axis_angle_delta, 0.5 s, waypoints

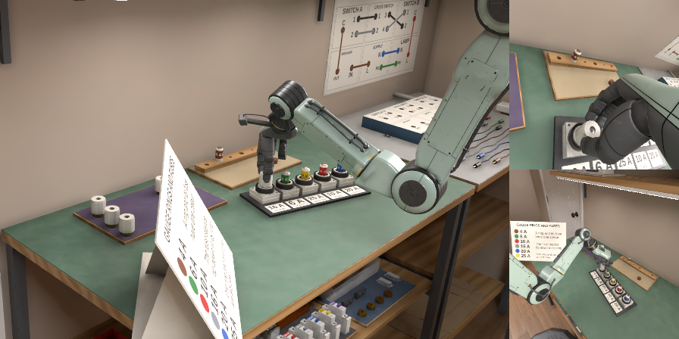R 587 -75 84, 1 0 -100, 55 -84 0, 24, tips 20 34 148, 31 77 150, 8 78 149, -13 52 67. Base. Camera -129 1282 723, 45 -81 -38, -86 -51 8

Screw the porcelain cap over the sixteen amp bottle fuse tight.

position: -0.1 -0.2 0.1; rotation: 0.00 0.02 -1.00 30.7; gripper: 1.0; thumb: 0.1 1.8 -0.5; index: -0.2 -1.0 -0.3; middle: -0.1 -0.8 -0.3; ring: 0.0 0.0 0.0
base: 0.0 0.0 0.0
